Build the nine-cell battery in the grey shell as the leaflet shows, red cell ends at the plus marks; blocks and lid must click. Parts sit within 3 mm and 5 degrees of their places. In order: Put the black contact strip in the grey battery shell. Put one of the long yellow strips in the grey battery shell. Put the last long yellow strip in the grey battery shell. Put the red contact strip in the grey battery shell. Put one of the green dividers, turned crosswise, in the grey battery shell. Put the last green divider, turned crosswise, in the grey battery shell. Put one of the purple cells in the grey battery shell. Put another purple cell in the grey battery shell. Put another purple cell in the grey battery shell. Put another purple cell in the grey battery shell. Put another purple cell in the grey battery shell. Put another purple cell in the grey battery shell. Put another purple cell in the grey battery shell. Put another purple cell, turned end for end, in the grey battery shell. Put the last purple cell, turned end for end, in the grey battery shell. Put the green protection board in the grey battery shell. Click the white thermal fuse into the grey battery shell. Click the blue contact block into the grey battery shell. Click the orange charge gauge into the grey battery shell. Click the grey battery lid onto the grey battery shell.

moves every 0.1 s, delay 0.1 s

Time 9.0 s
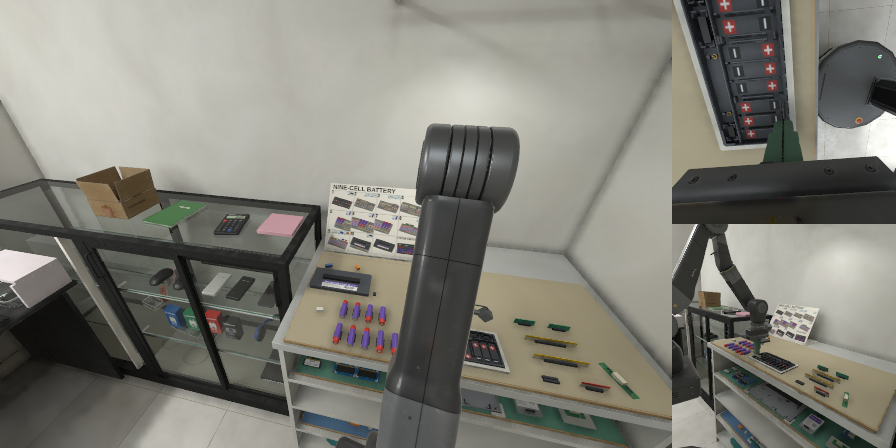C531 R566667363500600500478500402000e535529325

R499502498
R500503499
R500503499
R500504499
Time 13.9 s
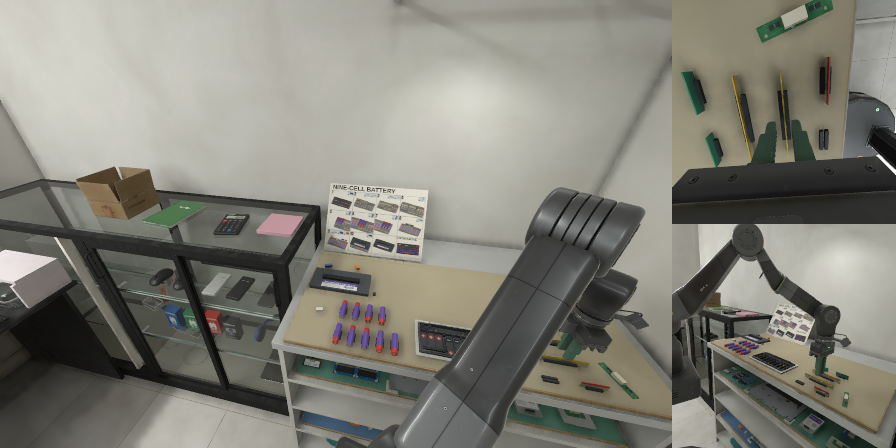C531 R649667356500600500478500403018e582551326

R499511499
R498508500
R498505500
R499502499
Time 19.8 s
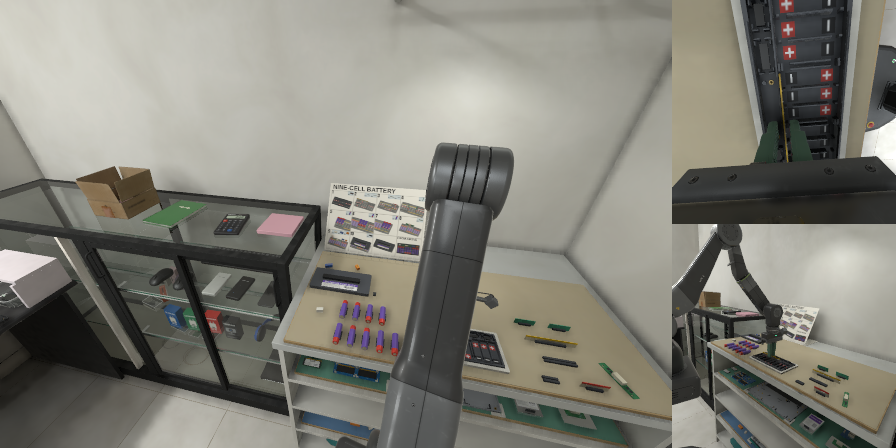C531 R578671377500600500478500403014e543537336

R510483498500500500504
R526480497
R543482497
R553490495
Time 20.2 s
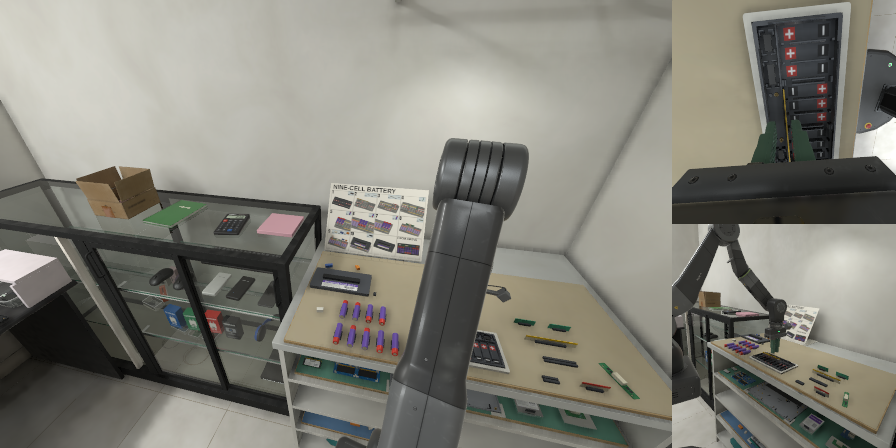C531 R586664377500600501478501403018e545535332

R558497495
R560499495
R559499495
R559499494
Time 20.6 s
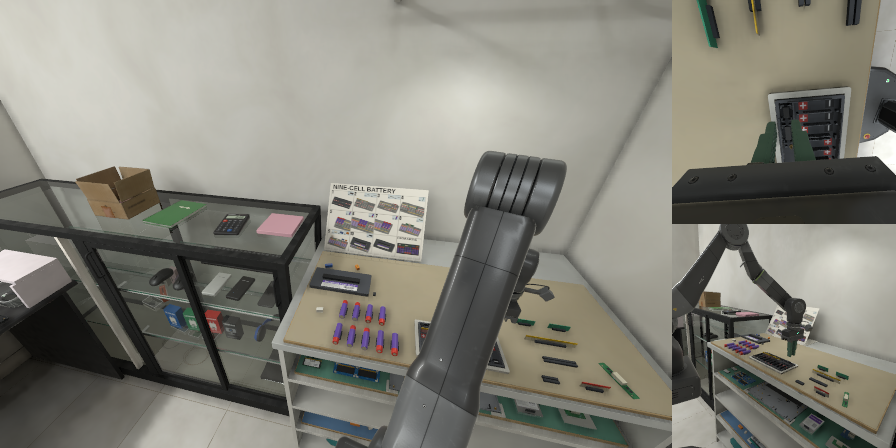C531 R611663375499600500478500403018e557539331

R558500495
R556500495
R550500495
R543500496
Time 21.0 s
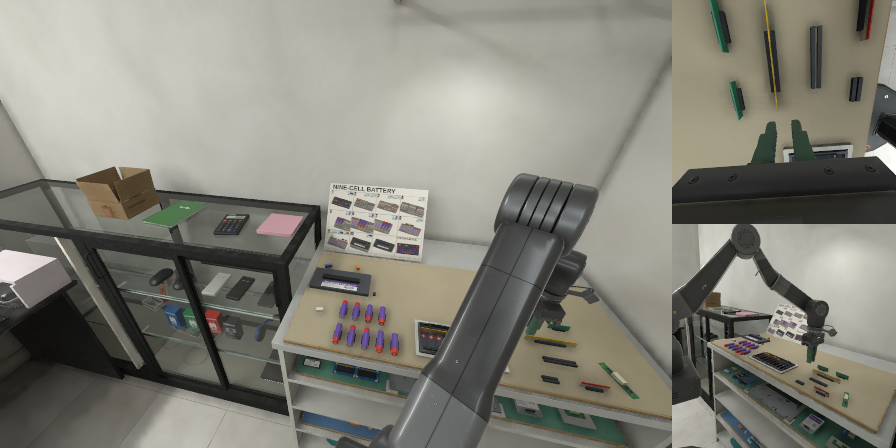C531 R639663372499600500478500402018e575550332

R535501497
R528502498
R518504498
R509505499
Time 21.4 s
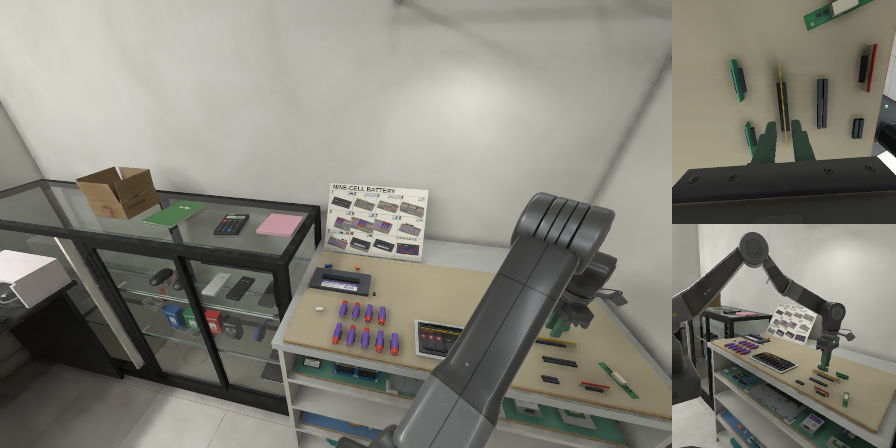C531 R652664371500600500478500402018e582557332

R503503499
hold
hold
hold
hold
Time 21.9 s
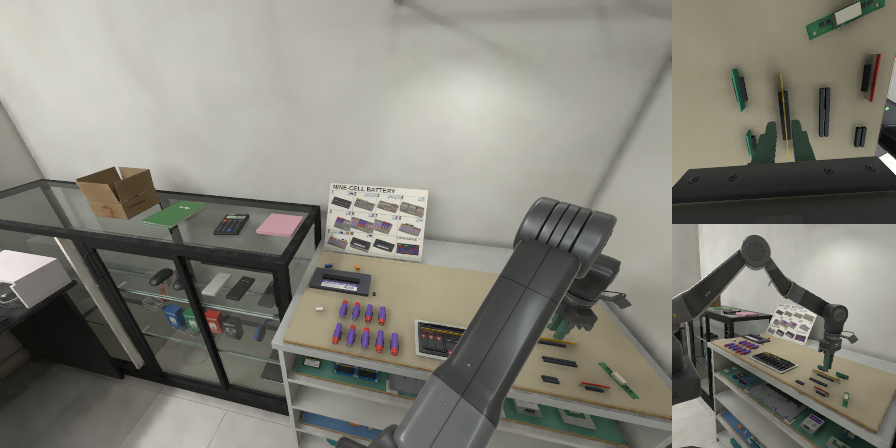C531 R653665371500600500478500403018e583558333

hold
R498499500
hold
R498499500
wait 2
R498504499
R498510498
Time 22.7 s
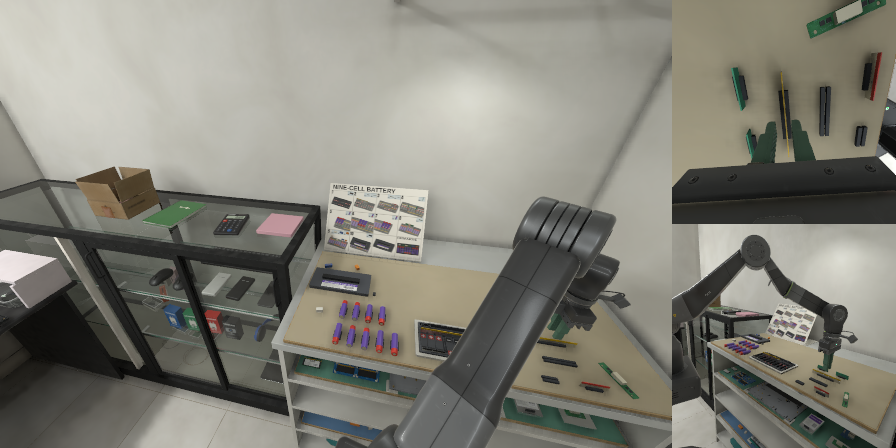C531 R652666371500600500478500403018e583558333

R498513498
R499512499
R499508499
R499505499
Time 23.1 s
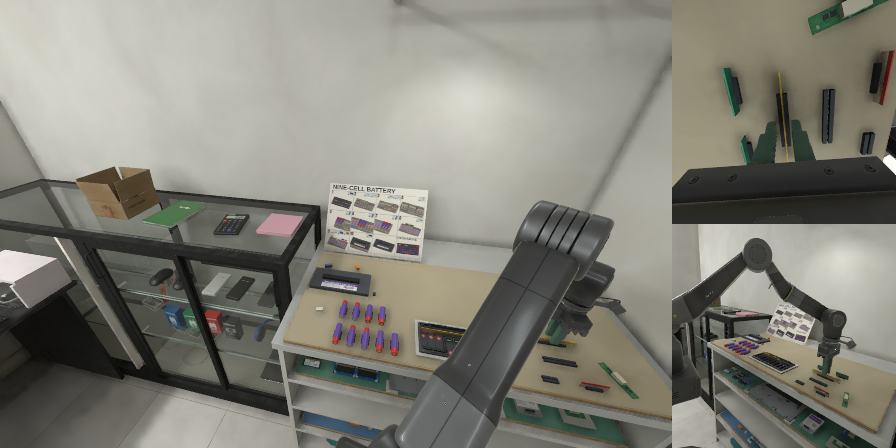C531 R652671371500600500478500403018e585561334

hold
hold
R499499500500499500482
hold
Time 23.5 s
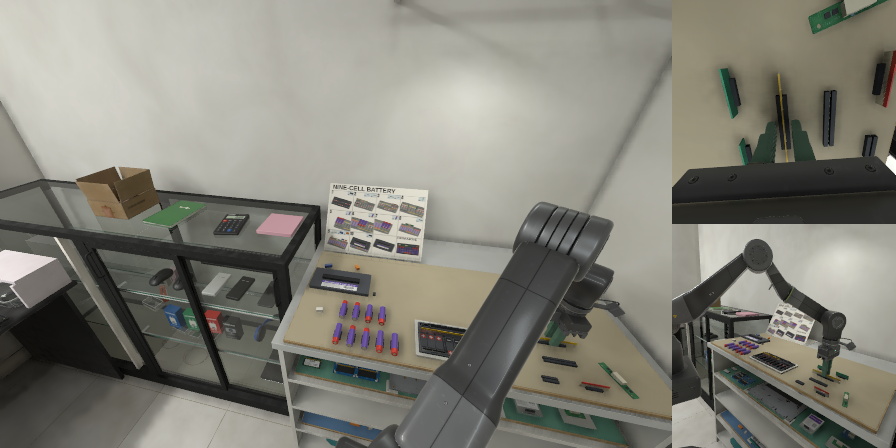C531 R652672371500600500478500402018e585561334

hold
hold
hold
hold
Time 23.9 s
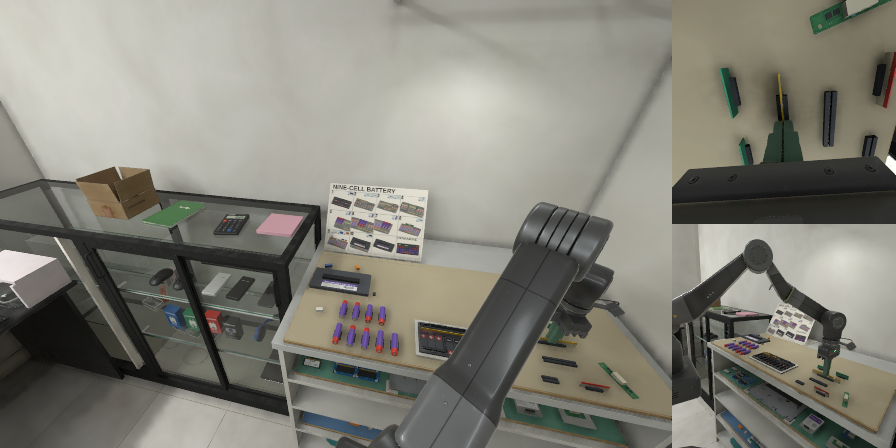C531 R652672371500600500478500402000e585561334

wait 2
R498492500
R496484499
R483476496
R468473492
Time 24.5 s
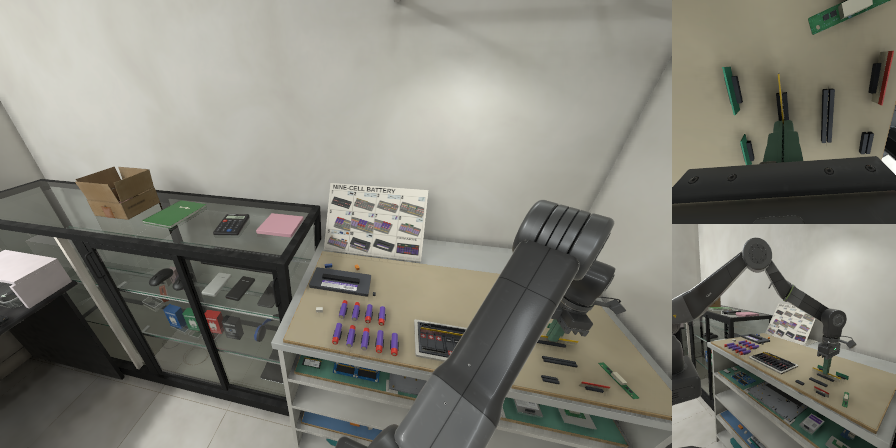C531 R651668370500600500478500402000e581556332

R453479489
R443490486
R439497485
R439499485
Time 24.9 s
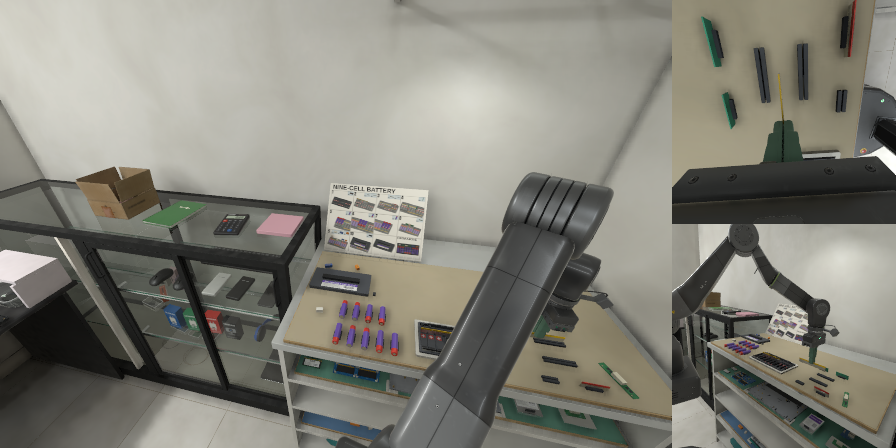C531 R630661366500600501479501402000e567542327

R440499486
R443499486
R449500487
R457502489
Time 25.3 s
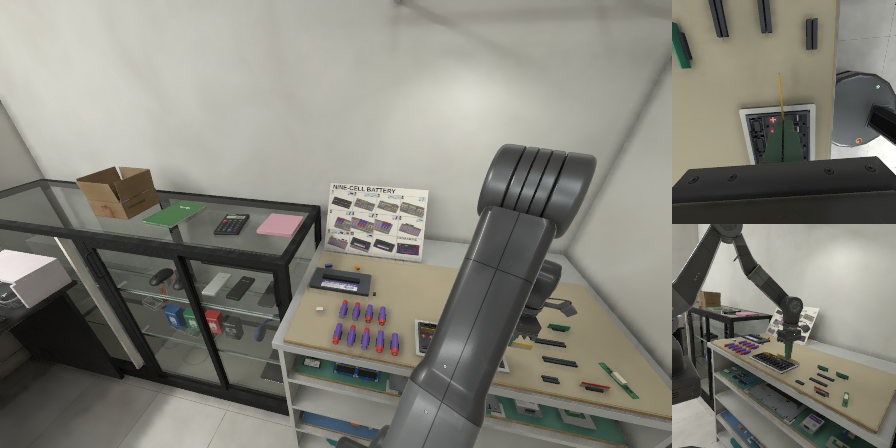C531 R608661360500600500479501402000e556534324

R467505492
R475507494
R486508496
R495507498
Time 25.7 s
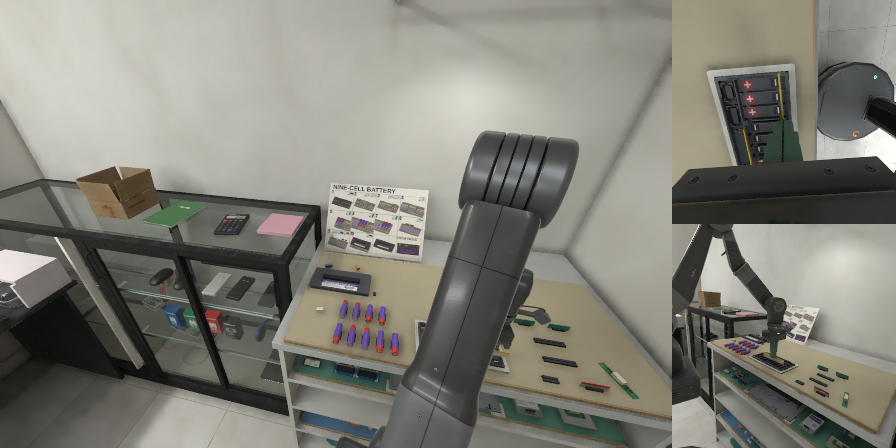C531 R592664357500600500479500402000e549531322

R499504500
R500501500
hold
hold
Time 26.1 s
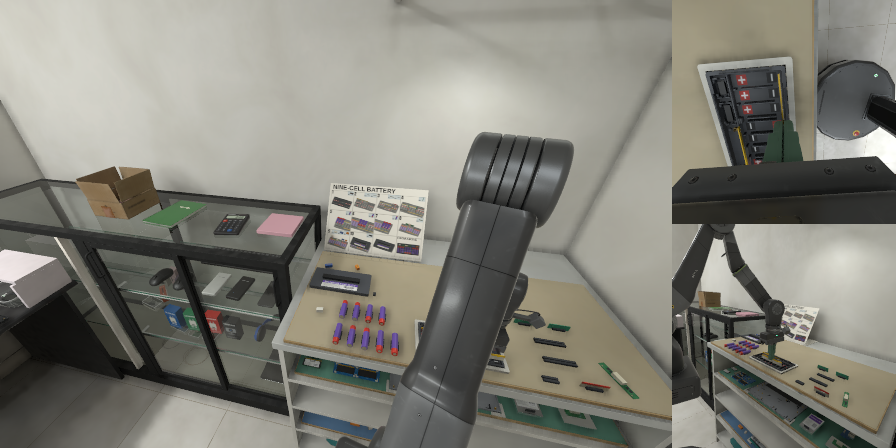C531 R591666357500600500479500402000e549532323

hold
hold
hold
R500500499
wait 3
R499502499500501500500
R499506499
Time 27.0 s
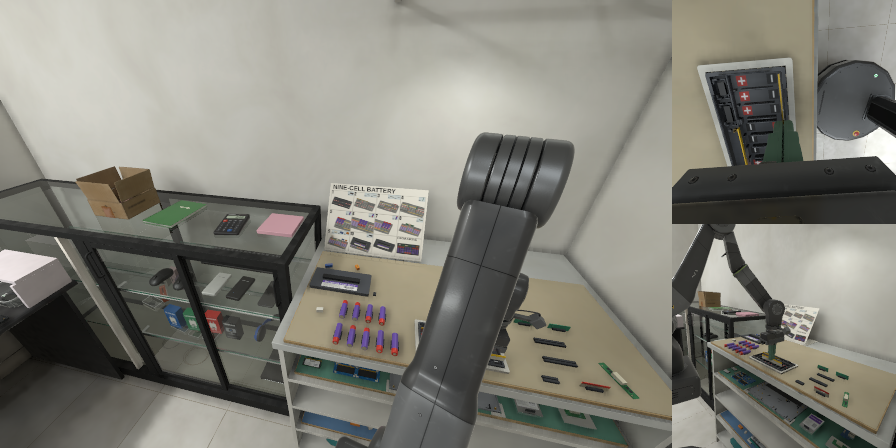C531 R592666357500600500478500402000e550532324

R500508499
R500508499
R499507499
R499506499
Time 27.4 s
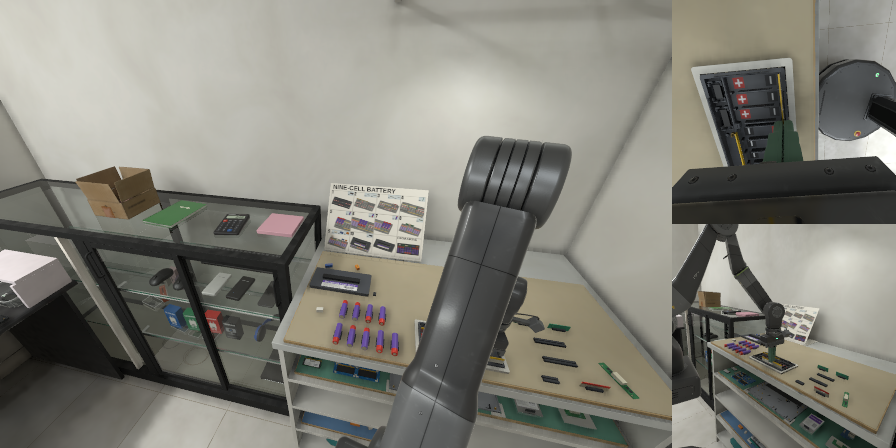C531 R592669357500600500478500403000e551534326

R499504499
R499503499
hold
hold
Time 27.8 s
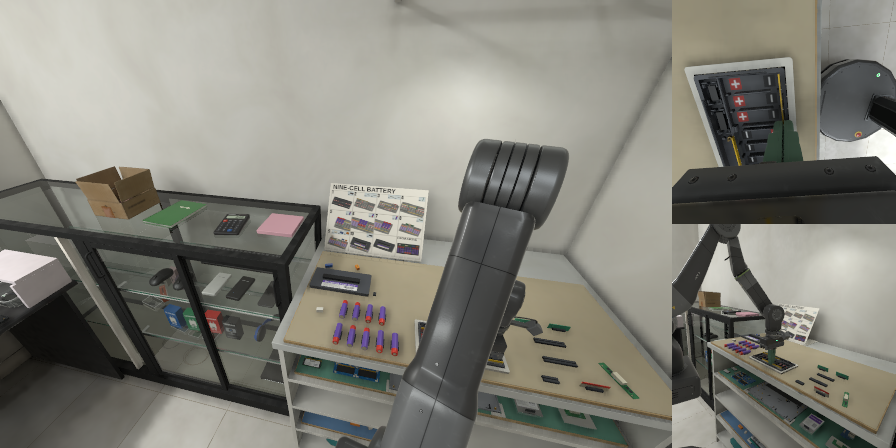C531 R592671357500600500478500403000e552534327

hold
R500499499500500500514
hold
hold
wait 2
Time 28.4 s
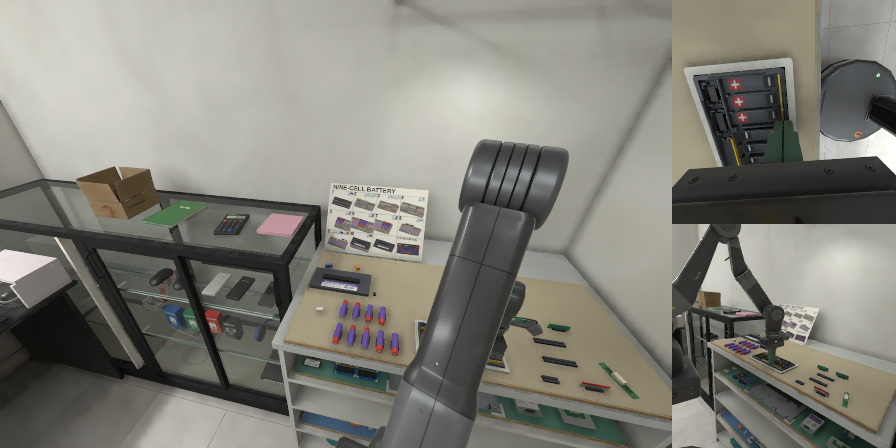C531 R592671357500600500478500403014e552534327

hold
R499495499
R500488499
R511482496500500500504
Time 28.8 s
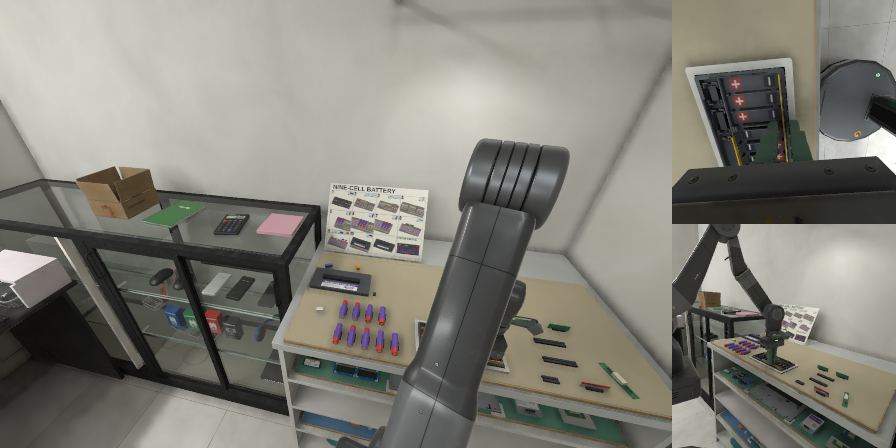C531 R592669356500600500478500403014e551533325

R530479492
R547483488
R556491485
R560497484
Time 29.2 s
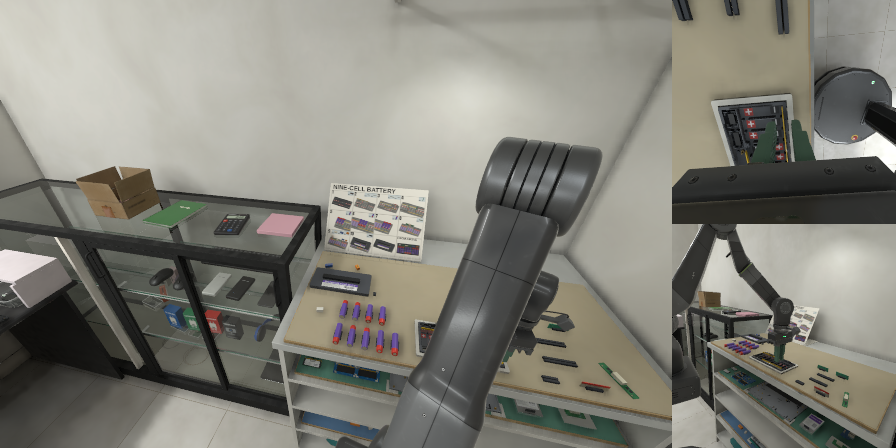C531 R610662352499600500478500403018e559534320

R561499484
R560500484
R558500484
R553500485
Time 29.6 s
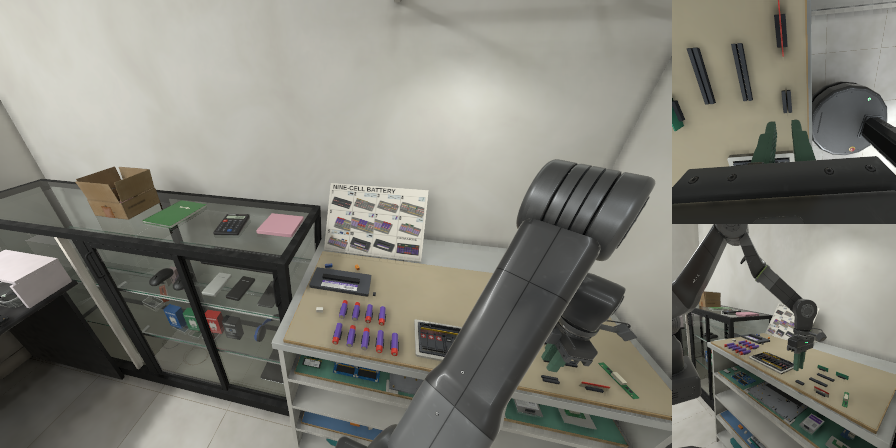C531 R633663346499600500478500403018e570539319

R546500487
R538501489
R530502491
R520503494
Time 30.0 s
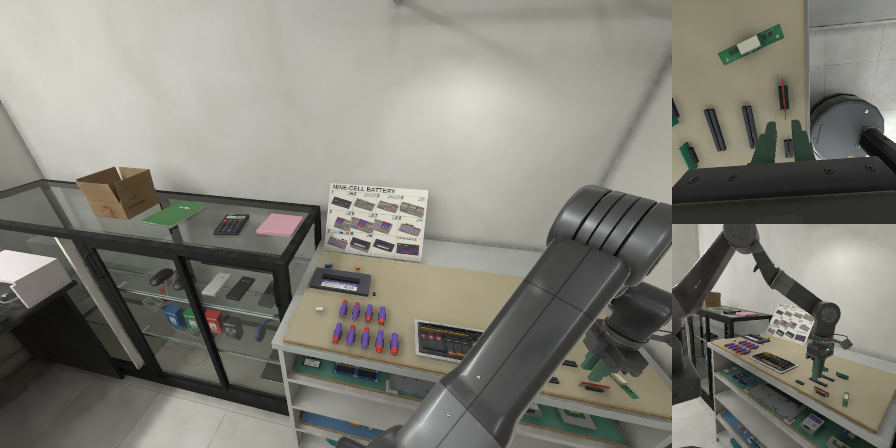C531 R654663340499600500478500403018e584549317

R510505497
R503504499
hold
R499499499
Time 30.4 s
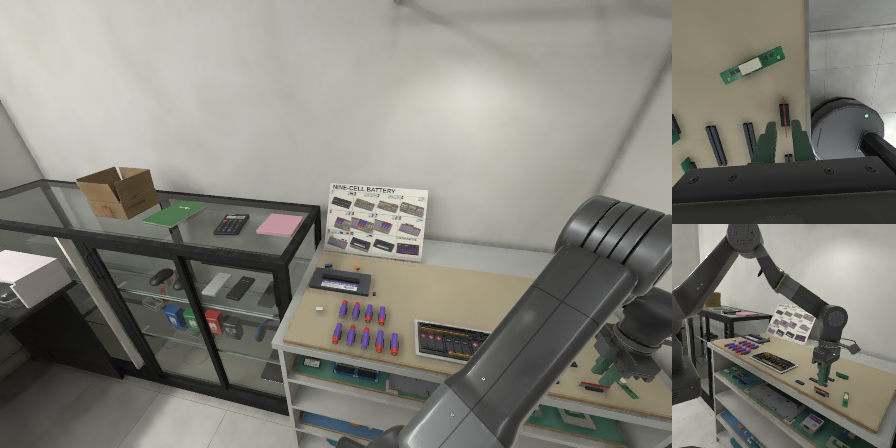C531 R657665339499600500478500403018e587551317

R499499499
hold
R499502499
R499507498
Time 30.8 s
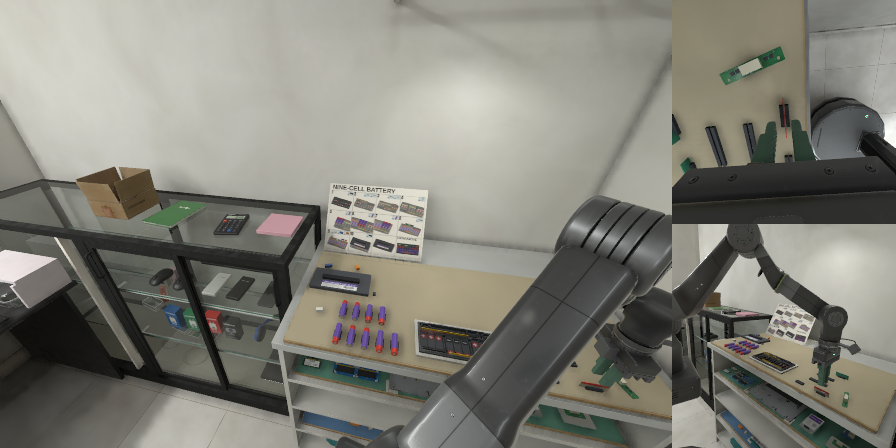C531 R657665339500600500478500403018e587551317

R499511498
R499512499
R498511500
R498507500
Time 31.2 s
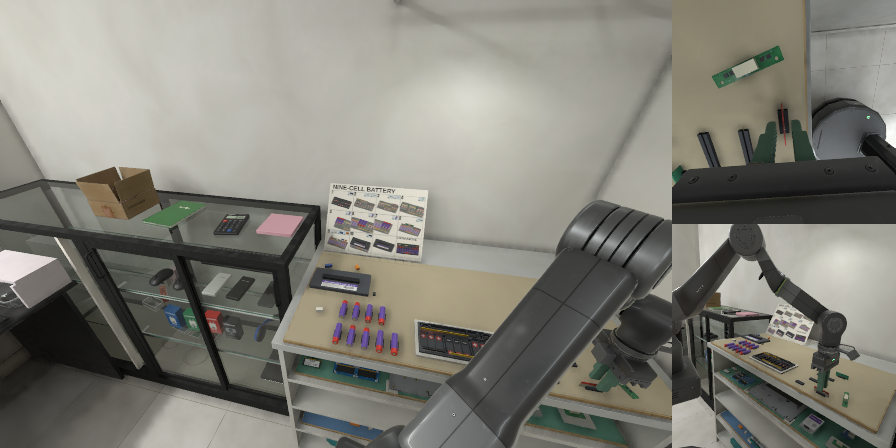C531 R657671339499600500478500403018e589554318

R499503499
hold
hold
R499499500500500500482
hold
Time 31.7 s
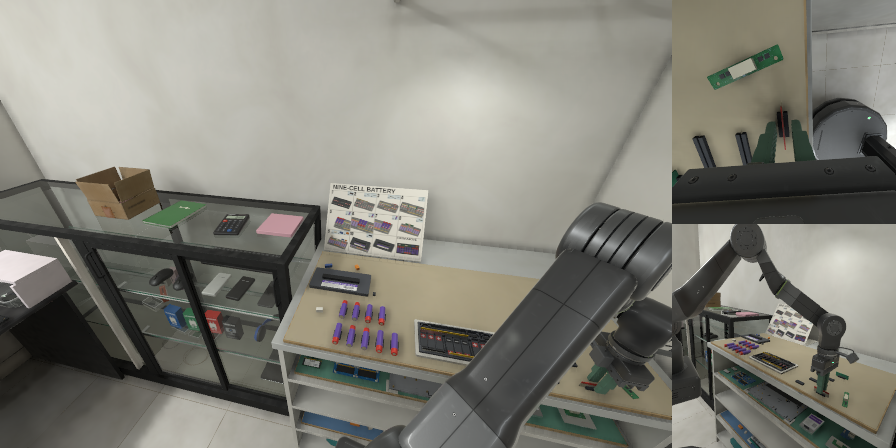C531 R657672339499600500478500403018e589554318

hold
hold
hold
hold
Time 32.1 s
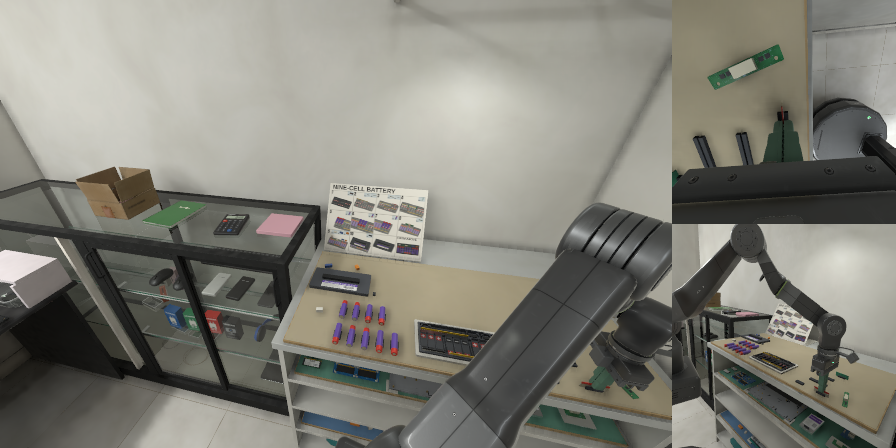C531 R657672339499600500478500403000e589554318

hold
hold
R498499500
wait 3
R498492499
R496484501
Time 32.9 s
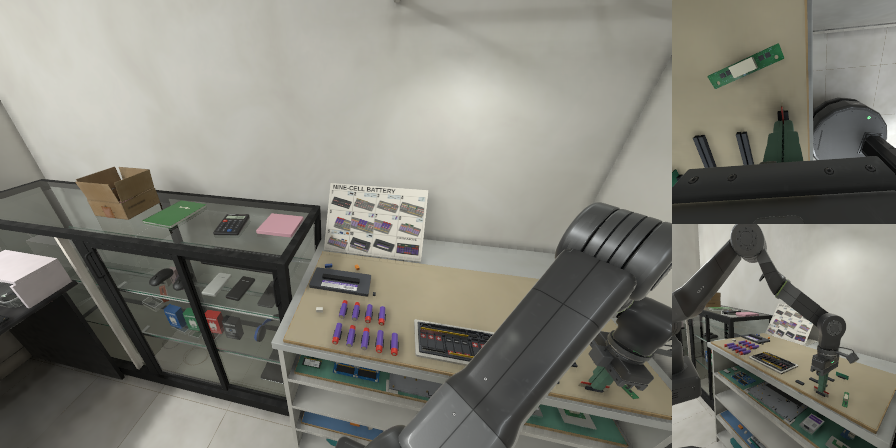C531 R657671339499600500478500403000e589553318

R485476507
R472474515
R459480524
R450490529
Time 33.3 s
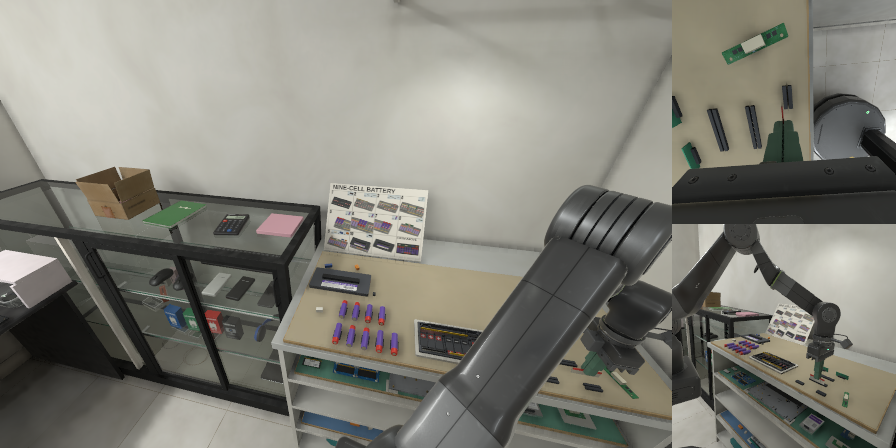C531 R646662345500600500478500403000e579545319

R446496532
R446498532
R448500530
R450500528
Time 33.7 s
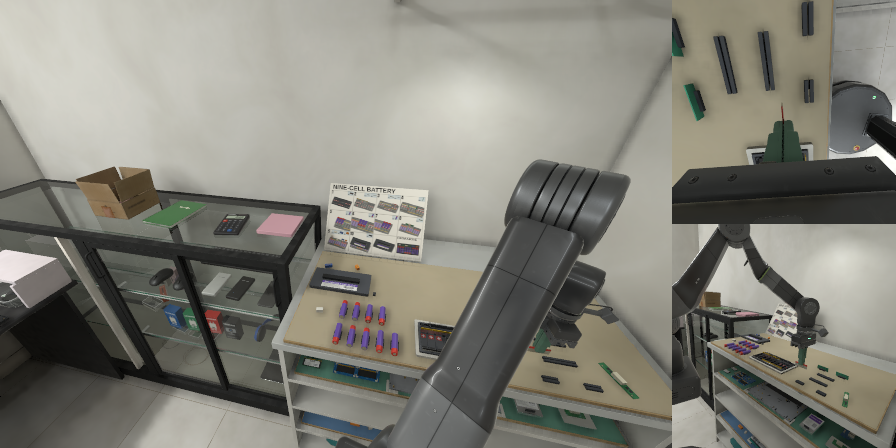C531 R624661359500600500478500403000e566539324

R455500526
R461502522
R470505517
R479507512
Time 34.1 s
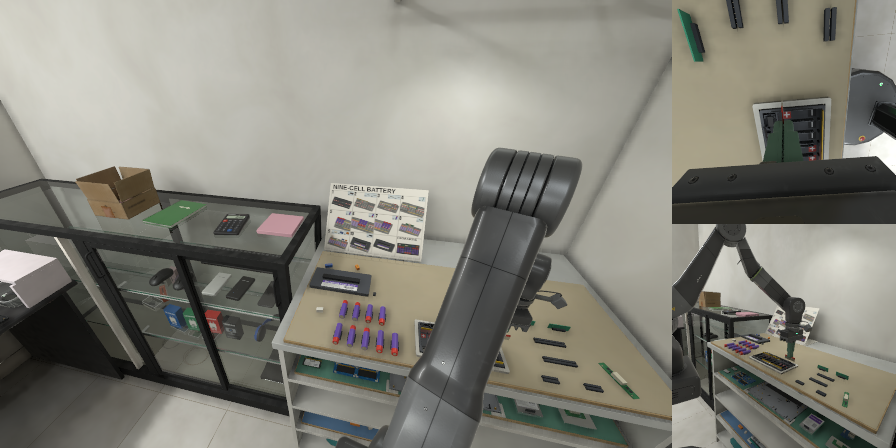C531 R608662369500600500478500403000e558538328

R488508506
R496507502
R499504499
hold
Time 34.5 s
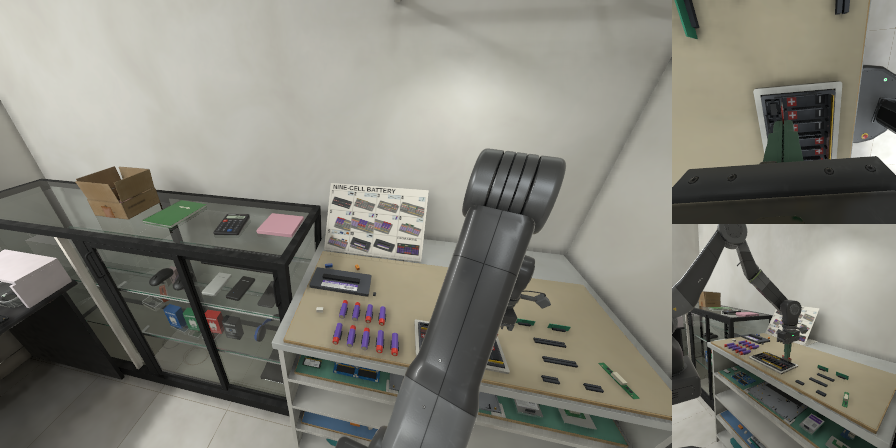C531 R604666371499600500478500403000e556539331

hold
hold
R499503500
R499506499
R499508499
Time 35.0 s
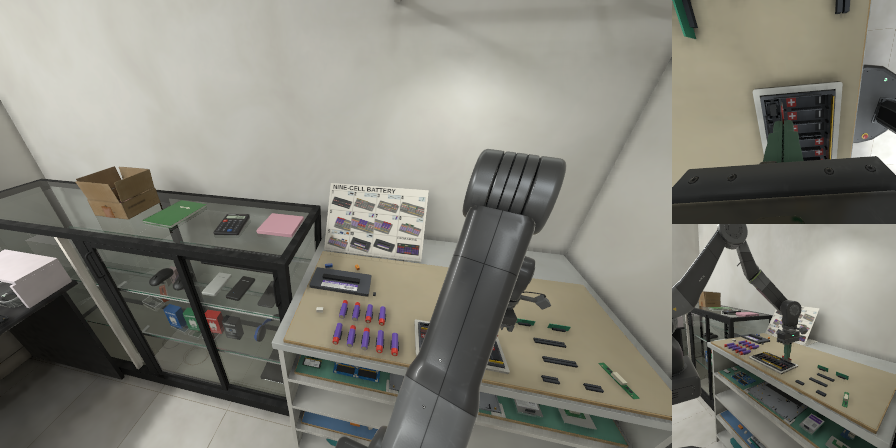C531 R604667371499600500478500403000e557539332

R500508499
R500507499
R499506499
R499505500
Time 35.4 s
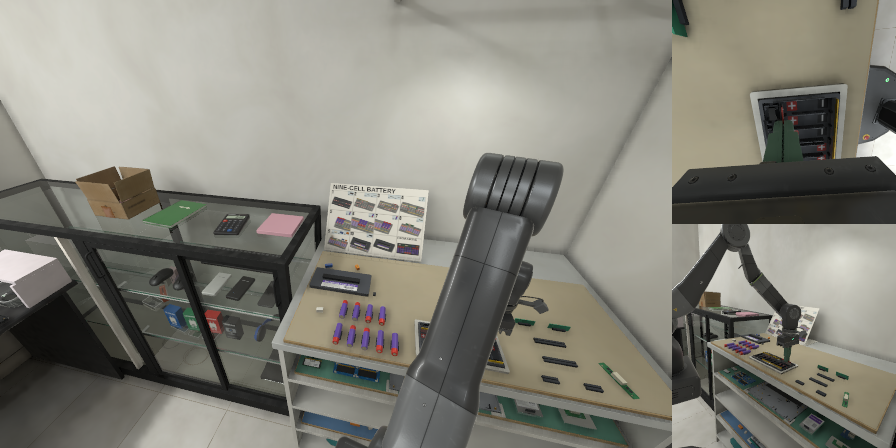C531 R604670371499600500478500403000e558541333

R499503500
hold
hold
R499500499500500499514
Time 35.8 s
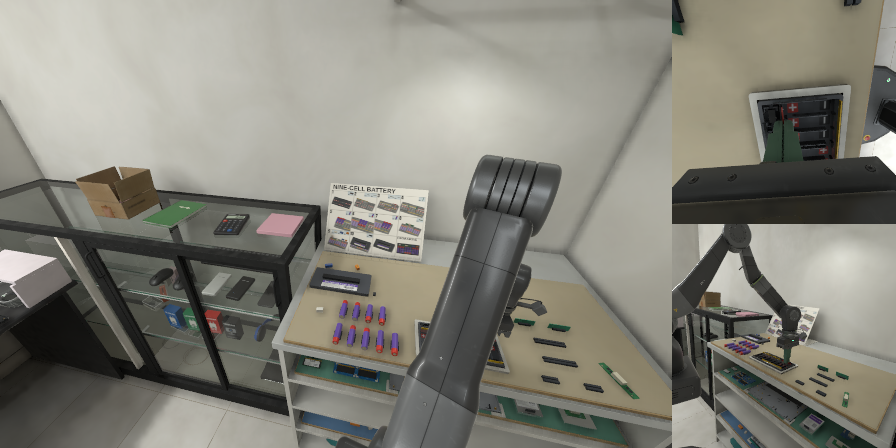C531 R604671371499600500478500403000e558541334

hold
hold
hold
hold
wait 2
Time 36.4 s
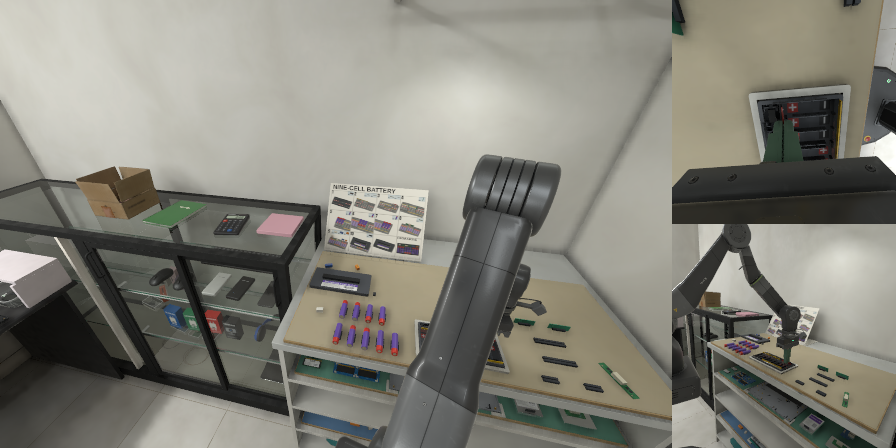C531 R604671371500600500478500403002e558541334

hold
hold
hold
R500494500
R501486500
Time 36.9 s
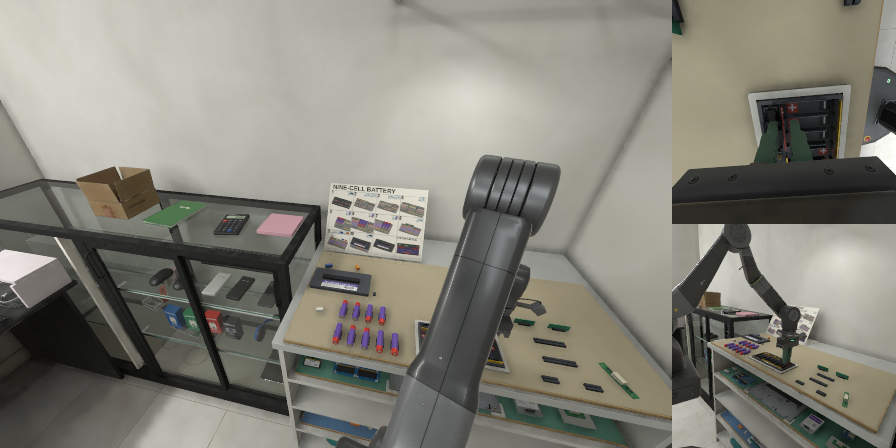C531 R604671371500600500478500403014e558541334

R512481504500500500504
R531479513
R546484520
R554492523
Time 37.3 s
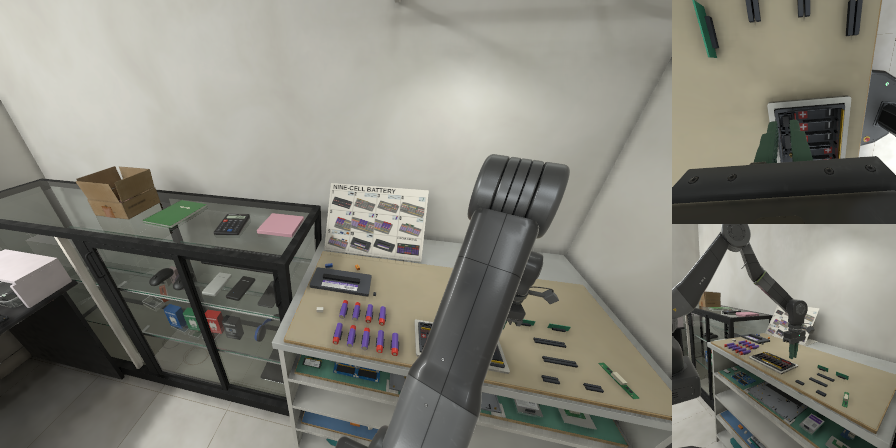C531 R617663376500600500478500403018e562543333

R553498523500499500500
R548500520
R540501516
R531502513
